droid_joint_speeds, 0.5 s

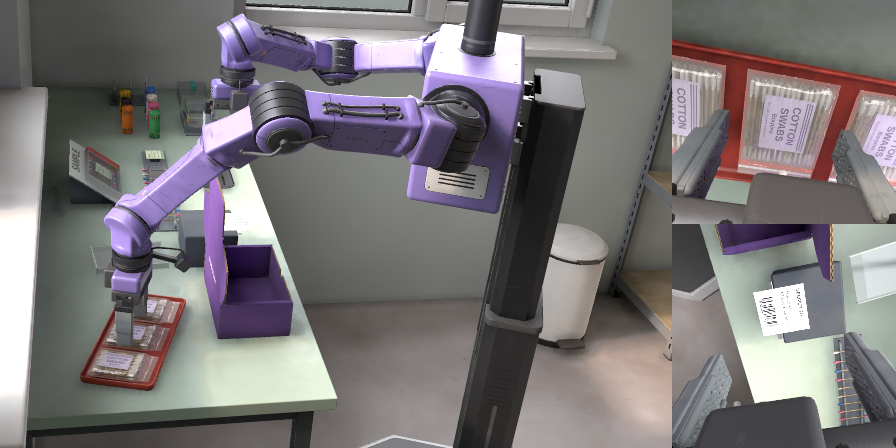R joints 73 15 115 89 -55 -135 4, 496 -2 262, -3 6 -100, 91 41 0, 94. L joints 104 29 20 69 -28 -49 28, 568 361 37, 0 0 -100, 11 -99 0, 86. Torso joints 830. Base. Camera 56 1720 1011, 11 -88 -46, -98 -18 11

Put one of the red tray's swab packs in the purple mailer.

[0.00, -0.01, 0.00, -0.01, 0.00, 0.00, -0.01, 0.00, -0.11, -0.03, 0.02, -0.10, 0.02, 0.02, -0.04, 0.09, 0.000, 0.000, 0.000, 0.000]
